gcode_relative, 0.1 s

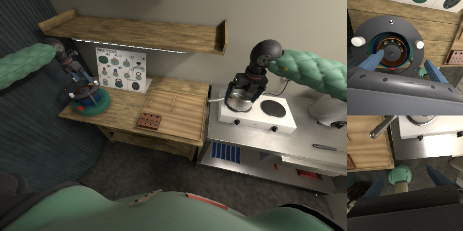R 586 -258 1125, 0 0 -100, 0 -100 0, 110. L 774 649 1026, 6 -16 -98, -28 -95 14, 110. Base. Camera 138 9 1556, 60 5 -80, 9 -100 0

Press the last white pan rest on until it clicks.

T2 G91 G1 X-22.2 Y0.2 Z9.9 A1.5 B0.6 C1.7 S109.8
